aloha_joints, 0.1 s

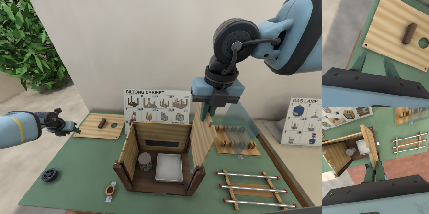R joints 148 40 -113 116 -61 82 77, 398 -170 402, 0 0 -100, -16 -99 0, 6. L joints 100 43 -117 50 -74 39 5, 650 473 85, 38 0 -92, 0 -100 0, 50. Torso joints 470. Base. Head -6 40. Camera 156 -8 658, 76 -7 -65, -10 -100 0
[1.741, 0.755, -2.046, 0.869, -1.299, 0.675, 0.091, 0.46, 2.590, 0.695, -1.965, 2.018, -1.062, 1.431, 1.345, 0.05, 0.470, 0.000, 0.000, 0.000, -0.098, 0.701]

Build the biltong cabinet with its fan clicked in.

[1.730, 0.748, -2.042, 0.855, -1.292, 0.675, 0.082, 0.46, 2.519, 0.691, -2.025, 2.068, -1.155, 1.335, 1.381, 0.00, 0.471, 0.000, 0.000, 0.000, -0.099, 0.703]
